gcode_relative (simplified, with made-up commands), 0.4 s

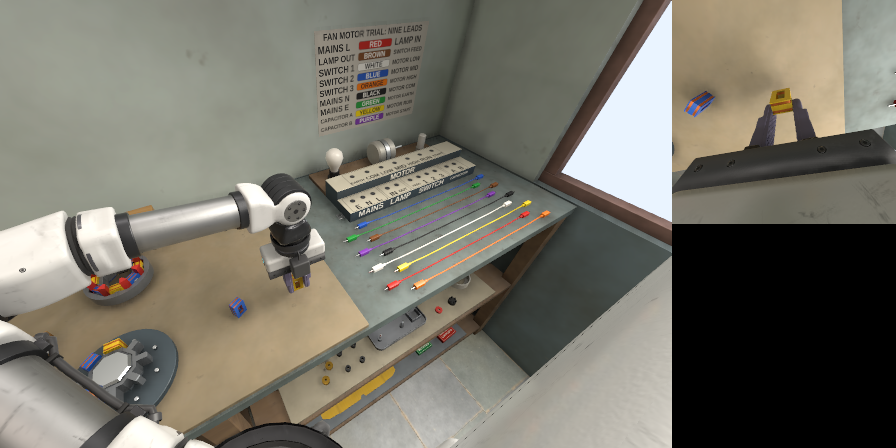R 581 -141 67, 1 0 -100, -5 -100 0, 24. Base. Head -30 43. Camera 242 -41 553, 64 -36 -68, -49 -87 0

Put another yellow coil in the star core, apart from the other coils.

G91 G1 X0.3 Y85.9 Z25.3 A-0.2 B0.5 C32.0 S15.4
